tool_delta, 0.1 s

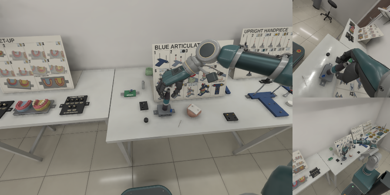R 96 383 349, -5 100 -1, -100 -5 -4, 29, tips 14 25 124, 24 68 125, 6 69 125, -10 41 61, -22 40 55. Base. Head -6 49. Camera 518, 0 75 66, 100 0 0

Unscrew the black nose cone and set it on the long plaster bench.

R500501500499497543501t500500500i500500500m500500500r500500502l500500501 B500500500
